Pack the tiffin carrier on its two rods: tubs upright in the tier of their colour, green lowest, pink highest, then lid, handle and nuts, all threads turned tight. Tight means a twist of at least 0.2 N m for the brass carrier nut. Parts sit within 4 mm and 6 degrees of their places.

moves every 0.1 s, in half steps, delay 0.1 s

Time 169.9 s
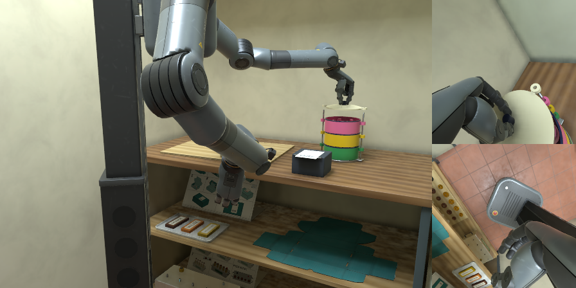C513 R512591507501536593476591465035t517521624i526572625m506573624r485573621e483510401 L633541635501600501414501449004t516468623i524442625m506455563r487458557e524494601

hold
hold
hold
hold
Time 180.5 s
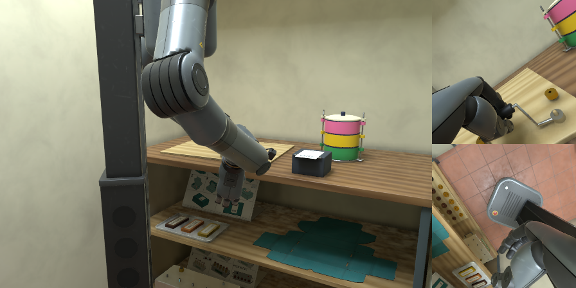C513 R512591507501536593476591465035t517521624i526572625m506573624r485573621e483510402 L527586628520590538461543418000t517463624i524448625m506445625r486441621e430510583

L499442502t500495498i500503499m500501499r501507500e477480509
L499416502499502502500t501486495i499508497m500502498r501509500e471470511
L506402502t503478490i499514494m500504497e474472509
L535410502500502500500t504478489i499515493m500505497e503494514
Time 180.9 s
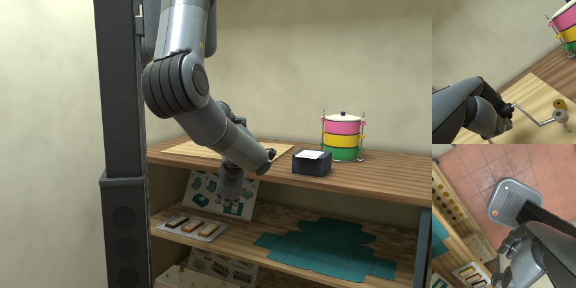C513 R512591507501536593476591465035t517521624i526572625m506573624r485573621e483510401 L527572629520591537460542418000t516459623i524448624m506448623r487449621e425505585

L568428503t504479490i499516493r500504498e533518522
L591446504502504501500m500504498r500505498e561534527
L602456506502506501500i499516493e576540527
L605462506r500503499e586540527
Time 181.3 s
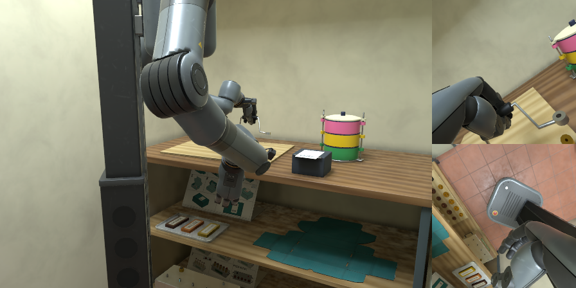C513 R512591507501536593476591465035t517521624i526572625m506573624r485573621e483510402 L543557629521591537458542419000t516457622i524448624m506449623r487451621e436511590

L604460503500504500500t504480491e591534526
L601460504500506500500e592528524
L601460504e595522521
L601460504500504500500e599516519
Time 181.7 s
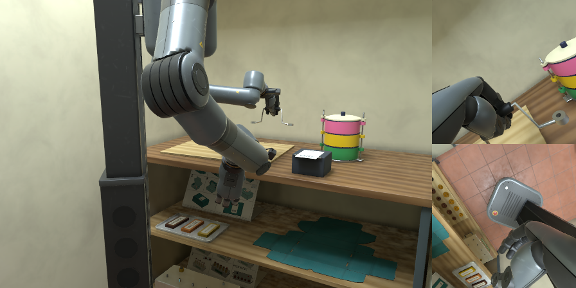C513 R512592507501536593476591465035t517521624i526572625m506573624r485573621e483510402 L565549631522591536456542421000t517457622i524448624m506450623r487451621e457517595

L604460503500506500500e598508516
L603460502e599502511
L601460504501504498500i499517492e598496509
L601462504501506498500e598488506
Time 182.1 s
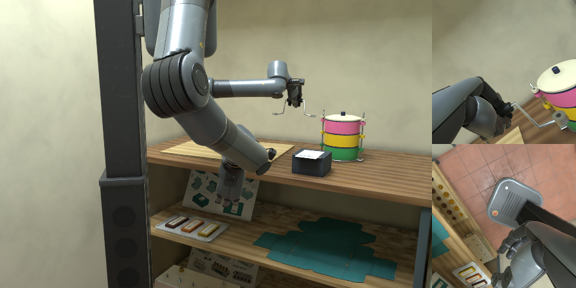C513 R512591507501536593476591465035t517521624i526572625m506573624r485573621e483510402 L589540632522591535454542422000t517457622i524448624m506450623r487451621e479518598

L601462504500506500500e598482501
L604468503e599476497
L606476504498504499500r500503498
L608480505501506498500t504481492
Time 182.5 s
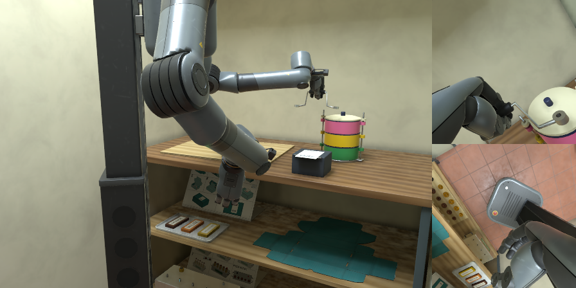C513 R512591507501536593476591465035t517521624i526572625m506573624r485573621e483510402 L615532633523591534451541423000t517457622i524449624m506450623r487451621e502513598

L604488503501506498500
L587494503r500502499
L564496502501504498500r500501500
L533500501
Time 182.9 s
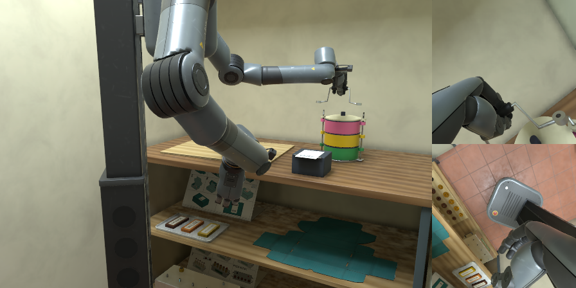C513 R512592507501536593476591465035t517521624i526572625m506573624r485573621e483510402 L633531634524591534449542425000t517458622i524449624m506450623r487452620e520504593

Lr500502499
L497500501
hold
L499502502501500498500t505480491
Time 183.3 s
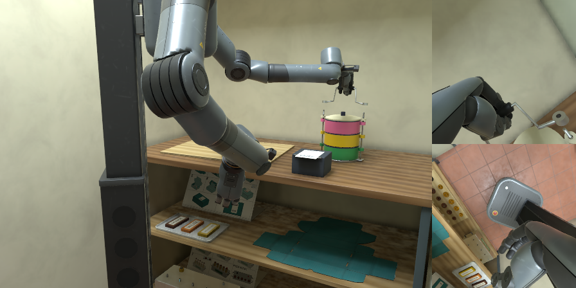C513 R512591507501536593476591465035t517521624i526572625m506573624r485573621e483510402 L635531634525591534448542426000t517458622i524449624m506450623r487451620e521504593

L499508504506498495500
L498514506514496490500t505481492
L497524505515496488500
L495528504514496490500
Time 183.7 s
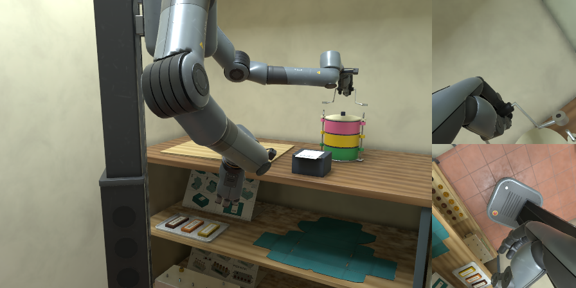C513 R512591507501536593476591465035t517521624i526572625m506573624r485573621e483510402 L635534636529586542453551428000t517458622i524449624m506450622r487451620e519505593

L496520502
L500506500
hold
hold
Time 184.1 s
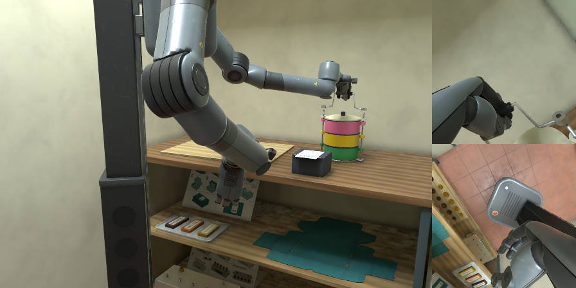C513 R512591507501536593476591465035t517521624i526572625m506573624r485573621e483510402 L635536636531584545455555430000t517458622i524449624m506450622r487451620e519506592

L501506498501502498500
L501514498503502499500
L498516499
L501512498
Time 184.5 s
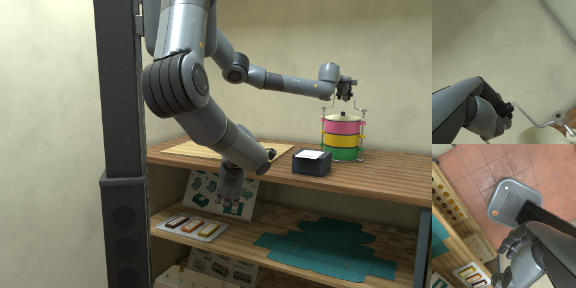C513 R512591507501536593476591465035t517521624i526572625m506573624r485573621e483510402 L635538636531583546454555431000t517458622i524449624m506450622r487451620e519506592

L500512500i499517492
Lr500501500
hold
hold
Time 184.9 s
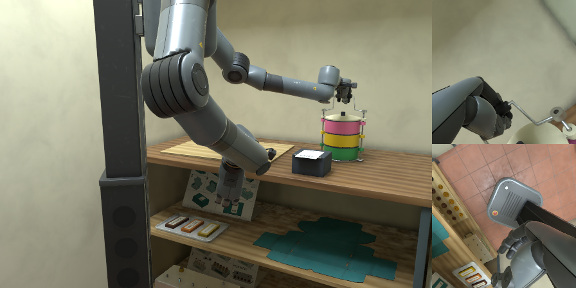C513 R512591507501536593476591465035t517521624i526572625m506573624r485573621e483510402 L635540636531583546454555431000t517457622i524449624m506450623r487453620e519506591

Lr500501500
hold
L501498498
Lr500501500
hold
Lr500502499
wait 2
L501504498501502506500
L504510498500504510500
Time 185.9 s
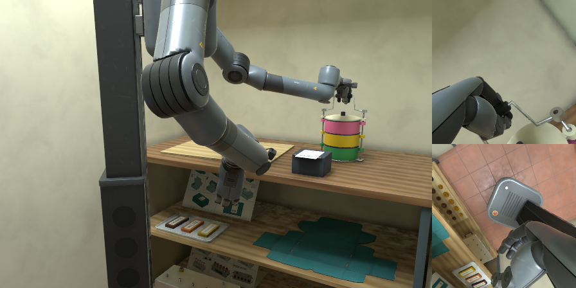C513 R512591507501536593476591465035t517521624i526572625m506573624r485573621e483510402 L635540636531583546454555431000t516457622i524450624m506450623r488455619e520506591

L502508497499504509500t506482493
Lt503479490i499513494
hold
L499500504500496500500
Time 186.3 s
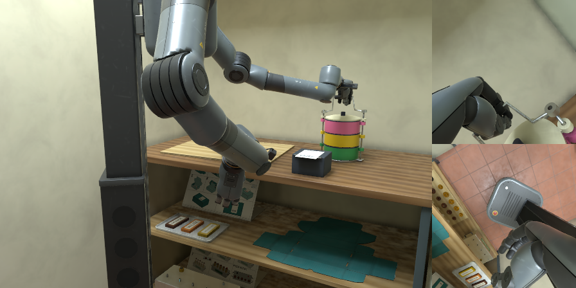C513 R512591507501536593476591465035t517521624i526572625m506573624r485573621e483510402 L636541635528585545449553432000t516457622i524449624m506450623r488455619e520505591

L501498506500494500500i499514494
L503498502500496500500
L502498501500496500500t504480491
hold
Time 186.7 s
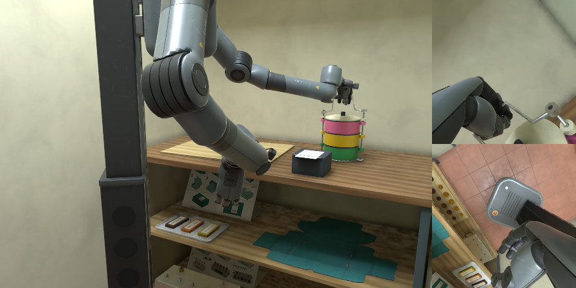C513 R512591507501536593476591465035t517521624i526572625m506573624r485573621e483510402 L636541636527585545452553430000t516456622i524449625m506449623r488455619e522504590

L498498499500500500500
L498500496500504500500
Lm500505498
Li499515493
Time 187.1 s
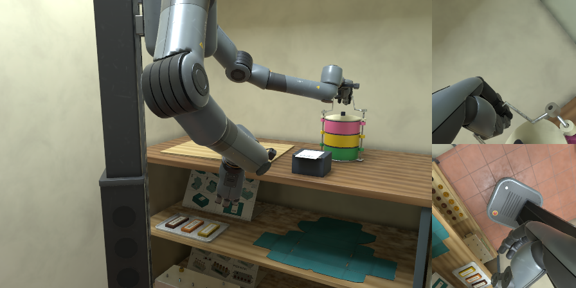C513 R512591507501536593476591465035t517521624i526572625m506573624r485573621e483510402 L636541636527585545451553430000t516456622i524449625m506449623r488455619e521505590

hold
hold
L500486500
L497472501
L497470501
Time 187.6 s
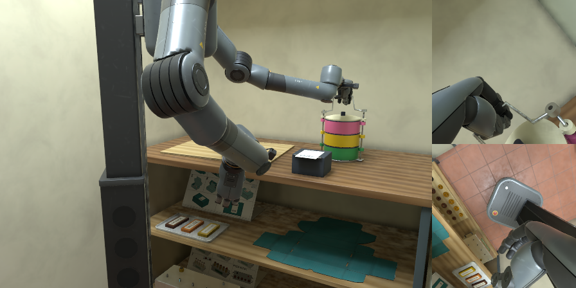C513 R512591507501536593476591465035t517521624i526572625m506573624r485573621e483510402 L636539636527585545451553430000t516456622i524449624m506449623r488455619e521505591

L497474501
hold
L500496500
L500500500
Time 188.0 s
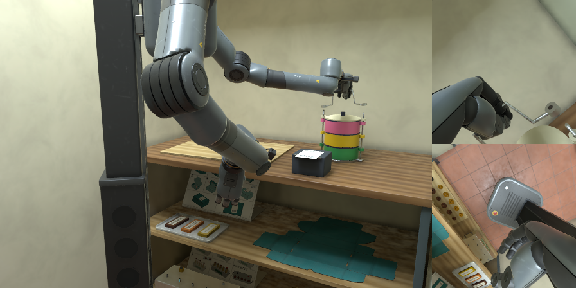C513 R512591507501536593476591465035t517521624i526572625m506573624r485573621e483510402 L635535636527585545451553431000t516456622i524449624m506449623r488455619e520505592

hold
hold
L502502497503502507500
L505506496507502512500
L508510496507502514500
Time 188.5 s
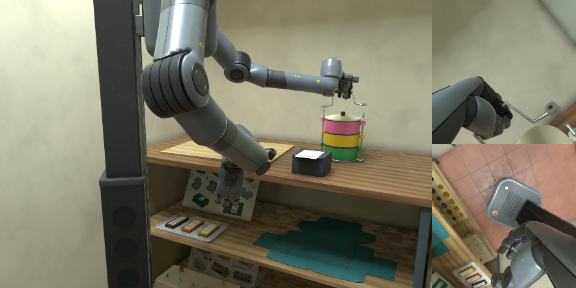C513 R512591507501536593476591465035t517521624i526572625m506573624r485573621e483510402 L636536636525585546449552432000t516456622i524449624m506449623r488455619e522504591

L507514497505502513500
L504510498
L501502498502500501500
hold
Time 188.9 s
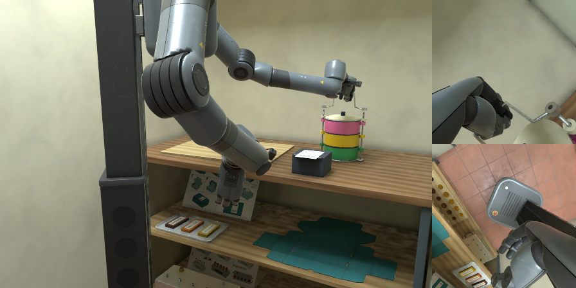C513 R512591507501536593476591465035t517521624i526572625m506573624r485573621e483510402 L637538635519585549445551434000t516456622i524449624m506449623r488455619e524503589

hold
L498508499499500502500
L498516499
L498516499
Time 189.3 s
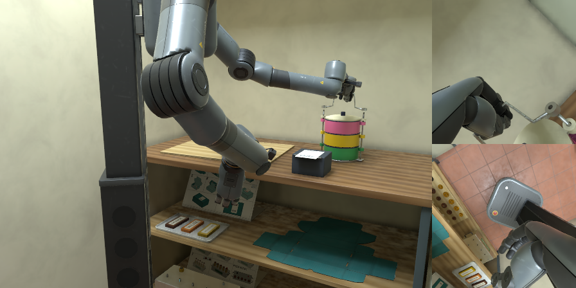C513 R512591507501536593476591465035t517521624i526572625m506573624r485573621e483510402 L636539635518585549444550434000t516456622i524449624m506449623r488455619e524503589

L500514500
L499508502
hold
hold
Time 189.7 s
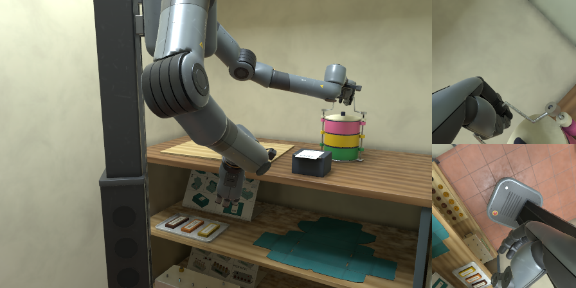C513 R512591507501536593476591465035t517521624i526572625m506573624r485573621e483510402 L636542635518585549444550434000t516456622i524449624m506449623r488455619e525503589

hold
L500512500499498502500
L501524498
L502522497
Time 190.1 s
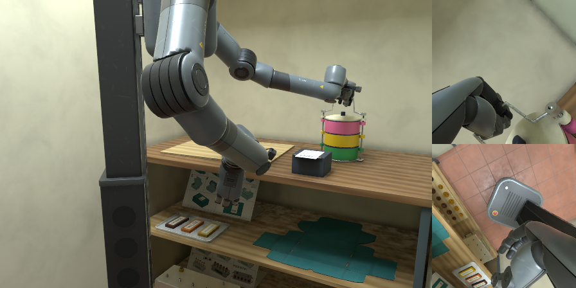C513 R512591507501536593476591465035t517521624i526572625m506573624r485573621e483510402 L636545635517586549445549433000t516456622i524449624m506449623r488455619e526503587

L501516498
hold
L498502499
hold
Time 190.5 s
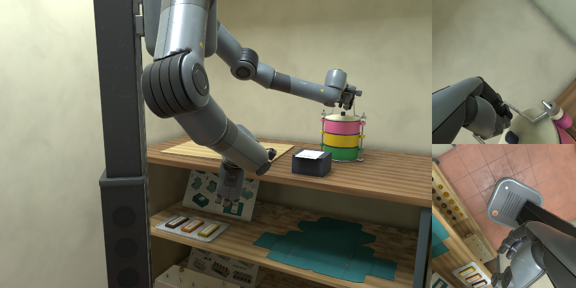C513 R512591507501536593476591465035t517521624i526572625m506573624r485573621e483510402 L637547635517586549445549433000t516456622i524449624m506449623r488455619e526502587

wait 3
L499500502
Lr500497500
hold
hold
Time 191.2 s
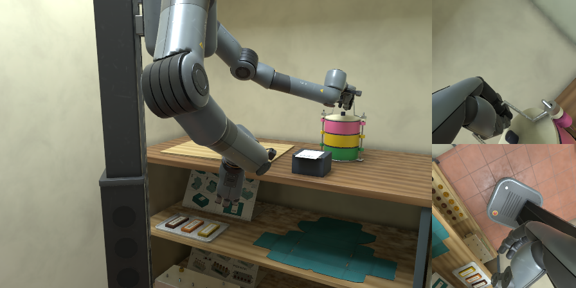C513 R512591507501536593476591465035t517521624i526572625m506573624r485573621e483510402 L636547635517586549445549433000t516456622i524449624m506449623r487454619e526502587

Lt504483493i499511495m500502499r500496501
Lt502498498i500499499m500493501r499490502
Lt501515501i501486500m500483501r498480502
Lt501522502i502482500m500485501r499484501
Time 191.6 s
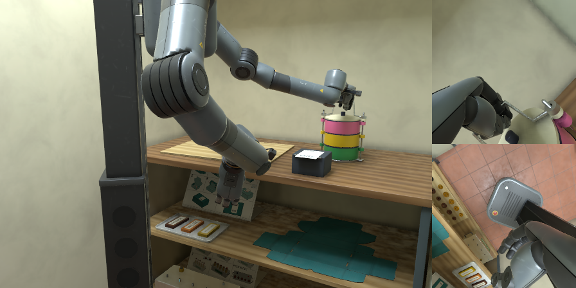C513 R512591507501536593476591465035t517521624i526572625m506573624r485573621e483510402 L636547635517586549445549433000t516457622i524447624m506446623r487446620e526502587

Li501485501m500487501
Li501491500r499493500
Lt500510501m500496500
Lt499511501
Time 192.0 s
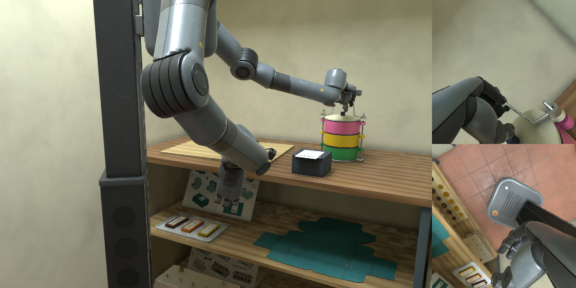C513 R512591507501536593476591465035t517521624i526572625m506573624r485573621e483510402 L637546635518586549445549433024t517471623i526430625m506430625r485431621e526502587

Lt499512501
Lt499512501
L496494492t499513501
L491474482t499513502e484508513
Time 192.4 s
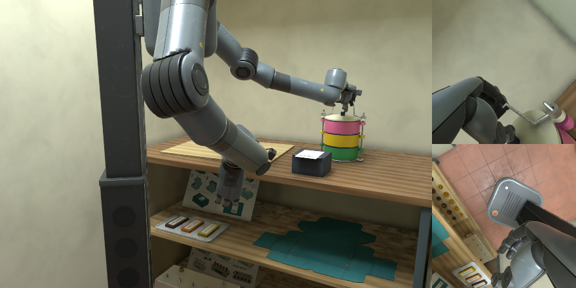C513 R512591507501536593476591465035t517521624i526572625m506573624r485573621e483510402 L637546635518586549445549433030t517475622i526429624m506429624r485429621e526503587

L490458476t499505501
L490454472t500496500
L493466478t500493500
L497482491
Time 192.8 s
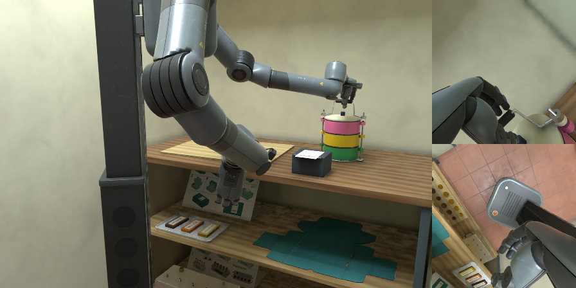C513 R512591507501536593476591465035t517521624i526572625m506573624r485573621e483510402 L634537629518586549445549433036t516481624i526429624m506429624r485429621e522505589

hold
hold
hold
Li500498501
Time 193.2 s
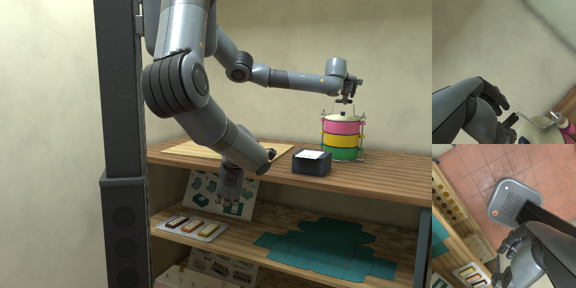C513 R512591507501536593476591465035t517521624i526572625m506573624r485573621e483510402 L634536629517586549445549433033t516478624i526429624m506429624r485429621e522505589

Lt500508501i501490502m500494501r500505498
Lt500520501i502481502m500483502r501519486
Lt501528499i503472499m500472501r502530467
Lt501527497i502475497m500471499r501523456
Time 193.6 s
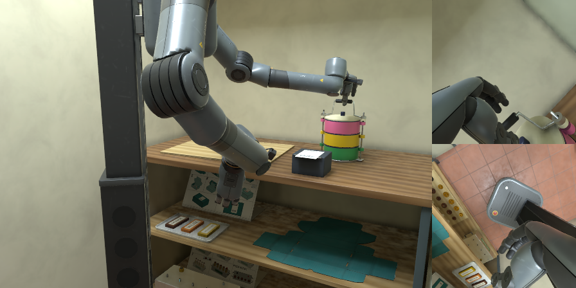C513 R512591507501536593476591465035t517521624i526572625m506573624r485573621e483510402 L634536629517586549445549433079t517501625i528403626m506407627r487455597e522505589

Lr500511465
Lt500508498r500502480
Lr500500492
Lr500500496
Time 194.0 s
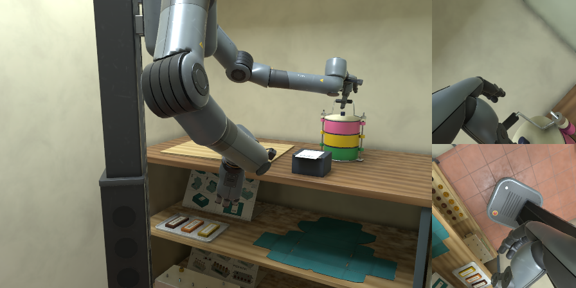C513 R512591507501536593476591465035t517521624i526572625m506573624r485573621e483510402 L634536629517586549445549433096t517513622i529395624m506393625r487460569e522505589

L488500497500498500500t500495502i499506501m500505500
L464498493496494499500t500489502i499511501m500511500
L436496491491490499500t500489501i499510500m500512500
L414494488490486500500t500490500i499508499m500511500
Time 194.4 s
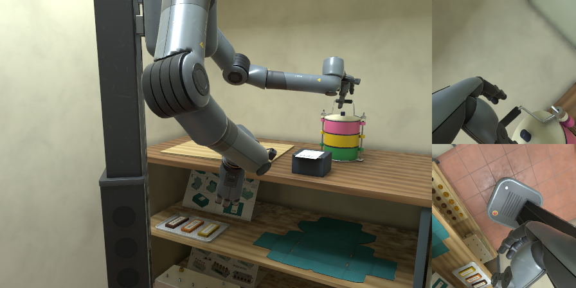C513 R512591507501536593476591465035t517521624i526572625m506573624r485573621e483510402 L625536627515588546449547428080t517502624i528407625m506404625r487460567e516509591

L401496486487484501500t500489500i499508499m500512500
L396500490487484501500t500488500i499511500m500512500e427536508
L399508496487484501500t500487500i499511500m500512500e428530507
L400516505487482501500t500489500i499512500m500512500e428526502
